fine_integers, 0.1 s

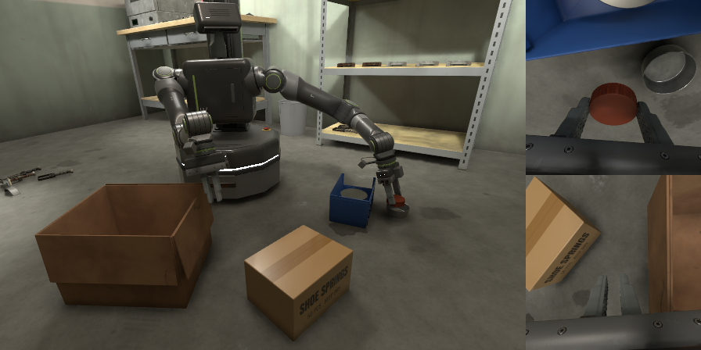R 661 90 255, 29 19 -94, 6 -98 -18, 14. L 396 686 116, 21 28 -94, -81 59 0, 60. Camera 1341 294 616, -91 -9 -39, -8 100 -4
66088,9003,25534,-29188,-467,-4378,1396,39646,68641,11617,-12732,25069,2251,5957

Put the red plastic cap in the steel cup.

66095,9000,25509,-29194,-464,-4374,1396,35542,71234,11002,-13735,24719,2434,4996
